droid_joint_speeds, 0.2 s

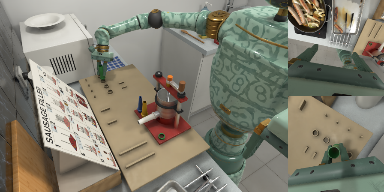R joints 84 64 -93 52 -84 77 -87, 534 -540 121, 30 30 -91, 71 -71 0, 23. L joints 136 46 -114 81 162 -128 77, 477 324 412, 0 0 -100, 0 -100 0, 110. Torso joints 417. Base. Camera 741 336 730, -35 -65 -67, -88 48 -1

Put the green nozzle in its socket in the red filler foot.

[0.17, 0.07, -0.02, 0.16, -0.13, 0.13, 0.02, 1.00, 0.00, 0.00, 0.00, 0.01, 0.00, 0.00, 0.00, 0.00, 0.000, 0.000, 0.000, 0.00]
